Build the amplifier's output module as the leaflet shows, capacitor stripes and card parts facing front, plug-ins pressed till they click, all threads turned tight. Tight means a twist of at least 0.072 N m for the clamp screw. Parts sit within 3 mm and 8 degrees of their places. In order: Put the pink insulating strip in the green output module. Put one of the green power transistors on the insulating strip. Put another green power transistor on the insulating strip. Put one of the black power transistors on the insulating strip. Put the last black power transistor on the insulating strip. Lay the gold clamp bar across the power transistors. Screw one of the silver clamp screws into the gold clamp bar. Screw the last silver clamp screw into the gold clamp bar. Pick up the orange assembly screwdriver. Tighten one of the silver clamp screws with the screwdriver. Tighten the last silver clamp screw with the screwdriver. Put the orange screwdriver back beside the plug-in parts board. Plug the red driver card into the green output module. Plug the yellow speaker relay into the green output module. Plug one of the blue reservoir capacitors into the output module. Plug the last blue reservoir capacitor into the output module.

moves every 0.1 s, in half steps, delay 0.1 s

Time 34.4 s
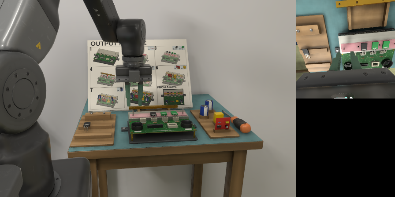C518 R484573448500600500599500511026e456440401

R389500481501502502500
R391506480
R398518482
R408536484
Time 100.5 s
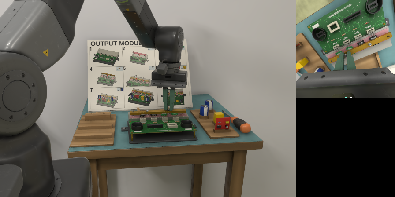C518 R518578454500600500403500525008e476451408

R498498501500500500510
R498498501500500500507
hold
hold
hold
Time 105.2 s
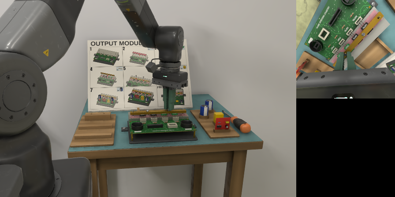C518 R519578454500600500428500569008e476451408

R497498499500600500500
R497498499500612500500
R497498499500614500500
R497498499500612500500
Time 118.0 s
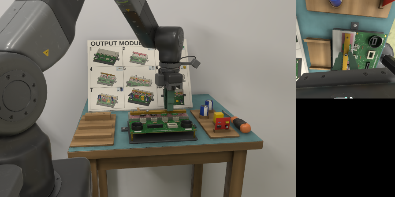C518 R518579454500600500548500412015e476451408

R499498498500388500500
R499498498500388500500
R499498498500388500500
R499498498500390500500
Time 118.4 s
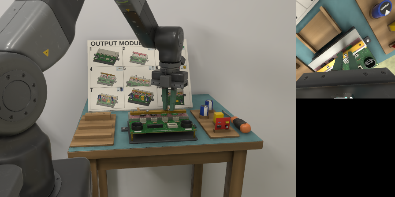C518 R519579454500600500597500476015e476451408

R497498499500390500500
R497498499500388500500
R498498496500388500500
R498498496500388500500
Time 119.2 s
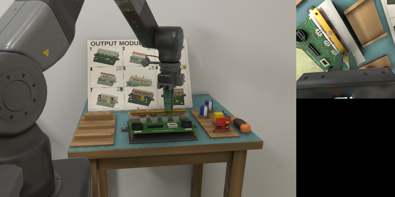C518 R518579454500600500504500600015e476451408

R499498498501388502500
R499500498500388500500
R496498497502388499500
R496498497502414499500
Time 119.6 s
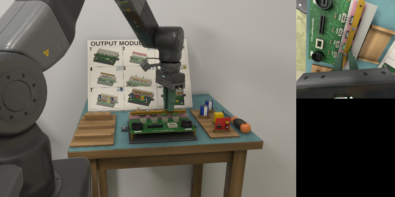C518 R518579454500600500437500577015e476451408

R499498498500458500500
R500498500500488500500
hold
hold
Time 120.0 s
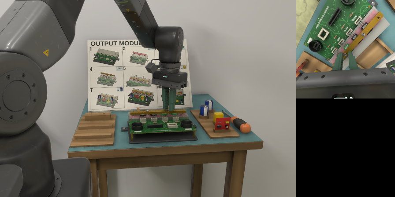C518 R518579454500600500423500564015e476451408

R498498496500502500485
hold
hold
hold
hold
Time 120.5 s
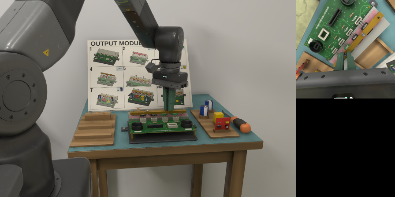C518 R519579454500600500423500564008e476451408

hold
R497498499500524500500
R497498499500568500500
R497498499500600500500
R497498499502612499500
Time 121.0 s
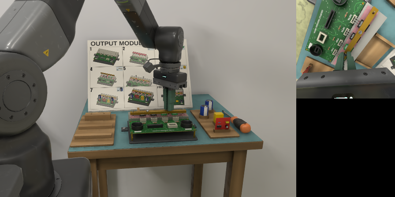C518 R519579454500600500448500585008e476451408

R497498499502614499500
R497498499500612500500
R497498499500612500500
R498498501500614500500
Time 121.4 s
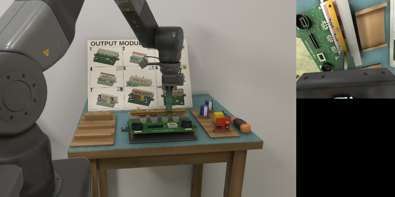C518 R519579454500600500528500596008e476451408

R498498501500614500500
R498498501500612500500
R498498501502612499500
R498498501502612499500
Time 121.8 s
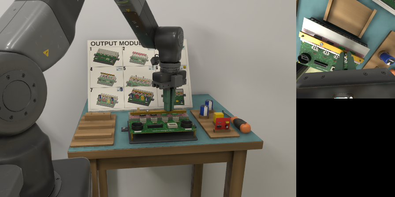C518 R519579454500600499590500544008e476452408

R498498501502614499500
R498498501502614499500
R498498501502612499500
R498498501502612499500
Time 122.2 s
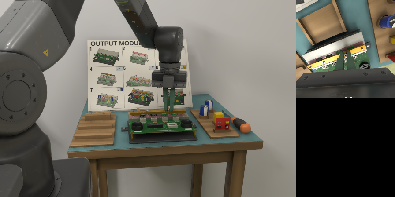C518 R519579454500600500593499463008e476451408

R498498501502614499500
R498498501502614499500
R498498501503612501500
R498498501503612501500
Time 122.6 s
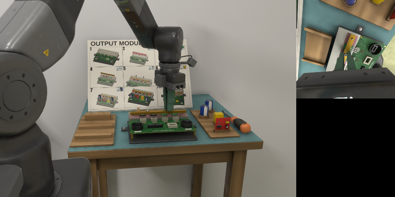C518 R518579454500600500535499406008e476451408

R498498501500614500500
R498498501500614500500
R498498501502612499500
R498498501502612499500
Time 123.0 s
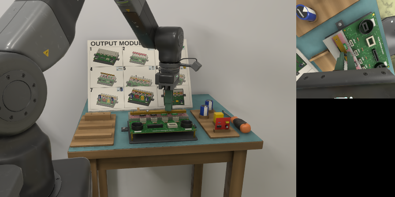C518 R518579454500600499454499411008e476452408

R498498501502612499500
R498498501502614499500
R498498501502614499500
R498498501500612500500
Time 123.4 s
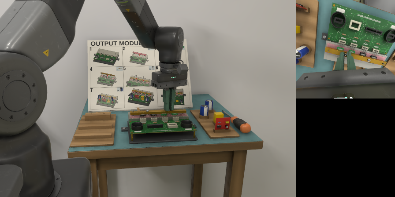C518 R519579454500600500403500475008e476452408

R497498499500588500500
R497498499502544499500
hold
R497498499500502500500
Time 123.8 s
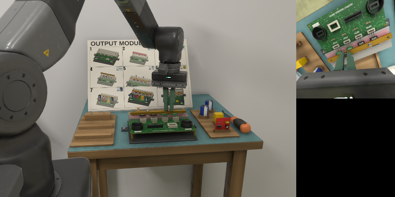C518 R519579454500600500403500524008e476451408

hold
hold
R497498499500500500510
R497498499502500499508
hold
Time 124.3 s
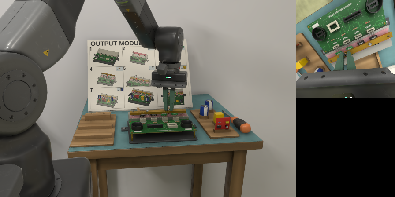C518 R519579454500600500403500525008e476451408

hold
hold
hold
R499498498500476500500
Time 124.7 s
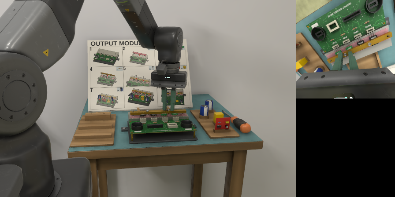C518 R518579454500600500403500523016e476451408

R499498498500434500500
R499498498500406500500
R499498498500398500500
R499498498500396500500
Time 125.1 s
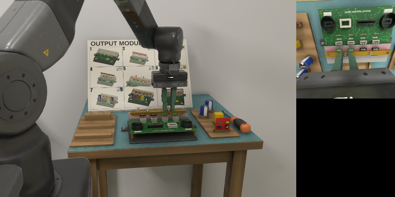C518 R518579454500600500410501457016e476451408

R499498498500394500500
R499498498500394500500
R499498498500396500500
R499498498500396500500
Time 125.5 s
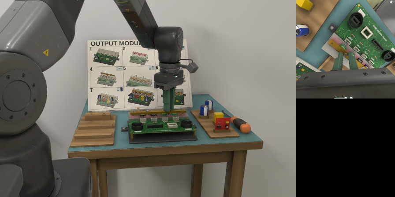C518 R518579454500600500458500409016e476451408

R499498498500396500500
R499498498498396501500
R498498496498396501500
R497498499500394500500
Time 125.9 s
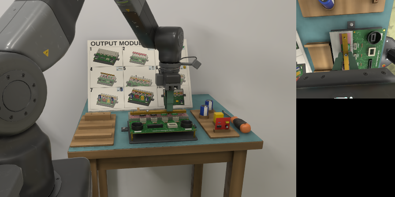C518 R519579454500600500533500406016e476452408

R497498499500394500500
R499498498500396500500
R499498498500396500500
R498498496500396500500
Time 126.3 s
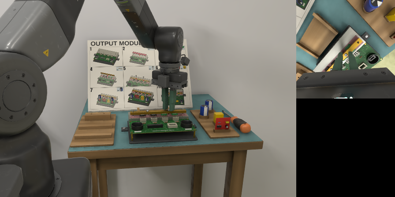C518 R519579454500600500590500457016e476452408

R498498496500396500500
R499498498500418500500
R499498498500460500500
hold
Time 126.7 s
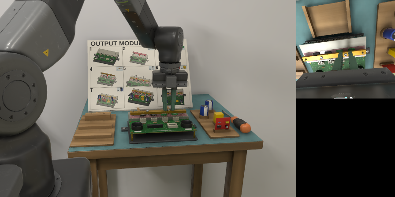C518 R519579454500600500599500512016e476452408

hold
R499498498500500500485
hold
hold
hold
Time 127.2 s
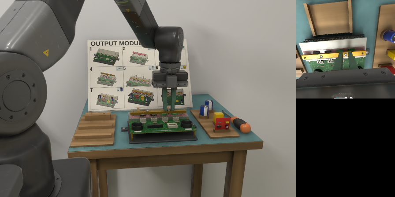C518 R519579454500600500599500512008e476452408

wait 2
R499498498500508500500
R499498498500544500500
R499498498502582499500
R497498499502600499500
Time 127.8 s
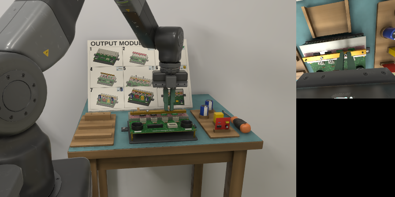C518 R519579454500600500599500490008e476452408

R497498499500604500500
R497498499500604500500
R497498499500604500500
R497498499500604500500
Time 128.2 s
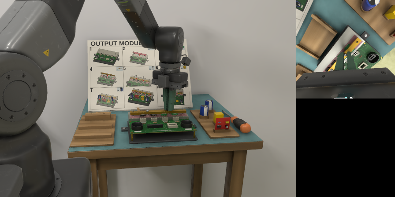C518 R519579454500600500564500423008e476452408

R497498499500604500500
R497498499502604499500
R497498499502604499500
R497498499502604499500
